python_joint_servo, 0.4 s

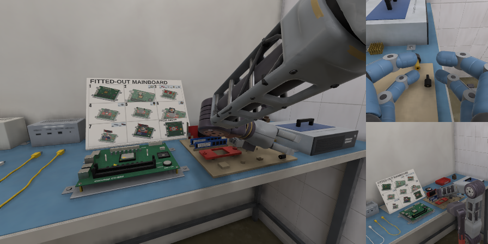R joints 4 -10 129 -73 79 -154, 593 -257 63, -3 -94 -34, -100 3 0, 22, tips 18 -19 130, 18 19 131, -18 19 146, -18 -19 146. Torso joints 39. Base. Head -19 12. Camera 305 160 214, 92 -32 -21, -32 -95 0
arm.servo_j([0.069, -0.180, 2.247, -1.277, 1.371, -2.684])
arm.gripper.move(0.022)
arm.move_thumb(0.018, -0.019, 0.130)
arm.move_index(0.018, 0.019, 0.131)
arm.move_middle(-0.018, 0.019, 0.146)
arm.move_ring(-0.018, -0.019, 0.146)
torso.move(0.039)
base.move(0.000, 0.000, 0.000)
head.move(-0.329, 0.217)

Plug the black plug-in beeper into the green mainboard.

arm.servo_j([0.069, -0.166, 2.310, -1.308, 1.329, -2.611])
arm.gripper.move(0.023)
arm.move_index(0.018, 0.020, 0.131)
arm.move_middle(-0.018, 0.020, 0.146)
head.move(-0.329, 0.218)
